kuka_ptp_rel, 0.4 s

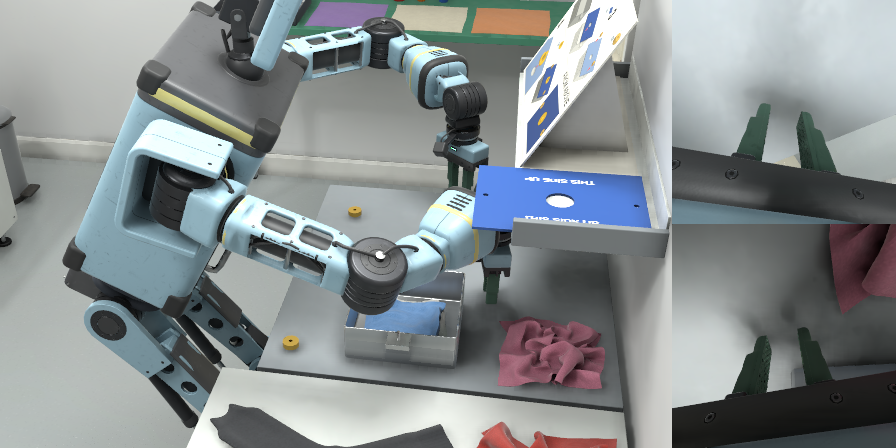R joints 100 15 -73 74 -111 96 49, 580 -77 27, 0 0 -100, 11 -99 0, 29. L joints 117 45 -94 102 88 -85 -77, 515 223 73, 0 0 -100, -71 70 0, 29. Torso joints 384. Base. Camera 498 -1455 1041, -13 84 -53, 99 13 -2

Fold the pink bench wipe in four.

R: PTP_REL {A1 0.17, A2 0.66, A3 0.07, A4 -0.73, A5 0.23, A6 -0.20, A7 -2.14}
